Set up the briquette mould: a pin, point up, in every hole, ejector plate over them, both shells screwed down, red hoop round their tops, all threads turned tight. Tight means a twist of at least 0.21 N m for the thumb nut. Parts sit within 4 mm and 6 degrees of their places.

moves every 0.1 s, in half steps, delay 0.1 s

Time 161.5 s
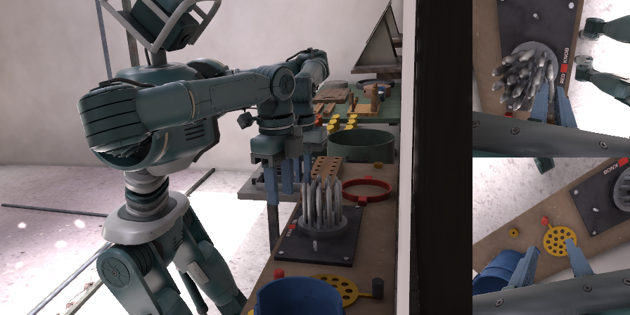C517 R514585456500600500558500581044e456530410 L533599514500600500410500544011e552541586

L500510500
L500510500
L500510500
L500506500500500500510e500496502
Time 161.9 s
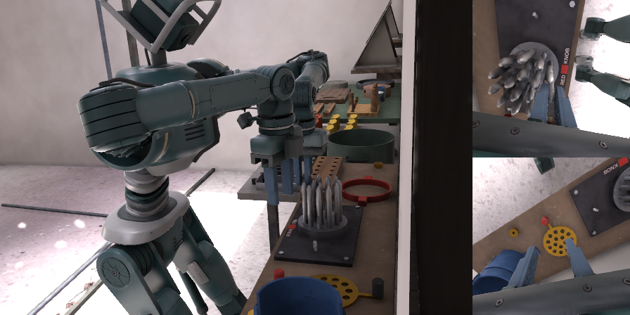C517 R514585456500600500558500581044e456530410 L533602514500600500410500544011e552543586

L500504500500500500504
hold
hold
hold
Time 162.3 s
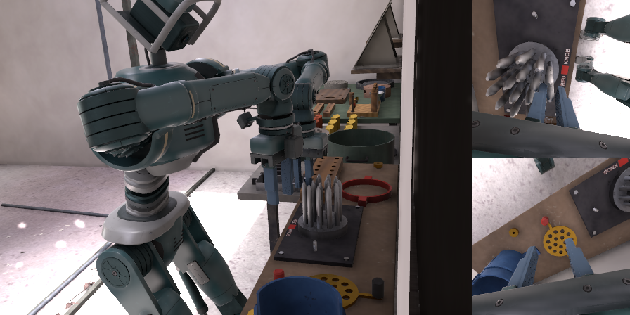C517 R514585456500600500558500581044e456530410 L533602514500600500410500544015e552542586

hold
hold
R500506500500508500500 L500486500
R498516498500520500500 L500470502500500500515
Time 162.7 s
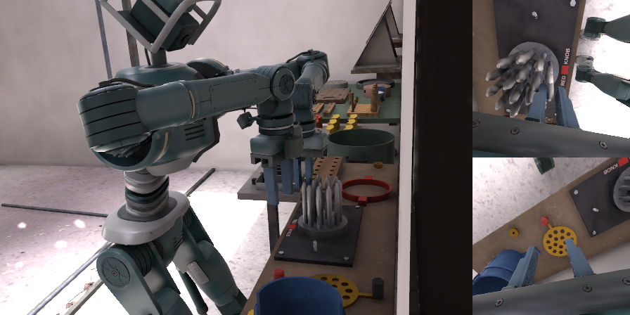C517 R514585456500600500559500581044e456530410 L533602514499600500410500544015e552542586

R496532496500534500500 L507454514
R494542496500548500500 L513448531
R494550496500556500500 L526462559
R494552496500558500500 L535484581
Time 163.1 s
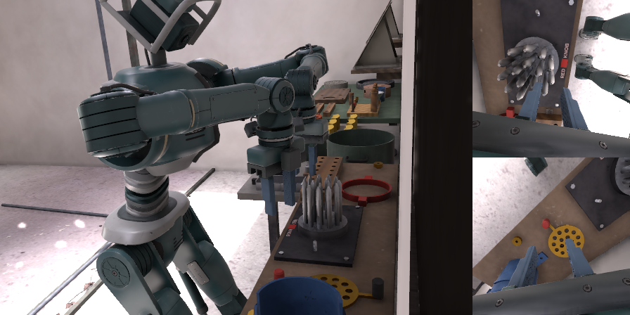C517 R513592455500600500577500564044e455533409 L534593517500600499410500544030e551538590

R496554496502560500500e496510496 L540494590
R494554494502558500500 L540496588
R494556494500560500500 L540498590
R494556496500558498500 L538500588502500500500
